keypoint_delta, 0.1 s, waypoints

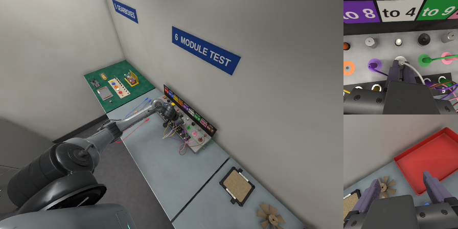R 501 577 -217, 72 67 20, 27 0 -96, 94. L 76 734 454, 46 86 20, 41 0 -91, 11. Base. Head 50 55. Camera 801, 0 82 58, 100 0 0

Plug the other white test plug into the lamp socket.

R501499498496501502498501502 L498511496492501511501501490 B500500500 E497500
